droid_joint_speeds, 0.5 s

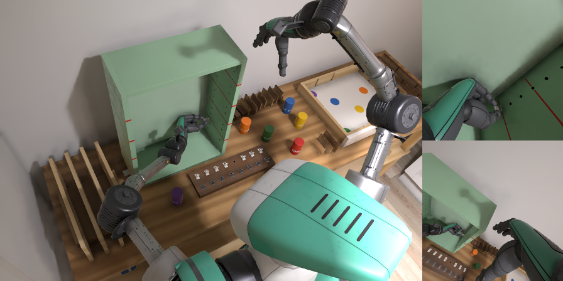R joints 157 37 -91 77 -77 103 -138, 467 -169 557, 0 0 -100, 100 0 0, 96, tips 15 -12 123, 21 106 124, 4 106 125, -13 107 122, -28 104 102. L joints 100 20 -121 77 -68 -19 -108, 647 -110 114, 4 -98 -21, -100 -5 5, 2, tips 15 -34 124, 16 -58 126, 6 -44 68, -10 -41 61, -21 -40 55. Torso joints 193. Base. Camera -32 327 1126, 47 -34 -81, -46 -88 10

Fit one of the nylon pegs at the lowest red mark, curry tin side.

[0.00, 0.00, 0.00, 0.00, 0.00, 0.00, 0.00, 0.00, 0.000, 0.000, 0.000, 0.000, 0.000, 0.000, 0.000, 0.000, 0.000, 0.000, 0.000, 0.000, 0.000, 0.000, 0.000, -0.02, -0.02, 0.01, -0.03, -0.03, -0.02, 0.02, 1.00, 0.000, 0.000, 0.000, 0.000, 0.000, 0.000, 0.000, 0.000, 0.000, 0.000, 0.000, 0.000, 0.000, 0.000, 0.000, 0.000, 0.000, 0.000, 0.000]
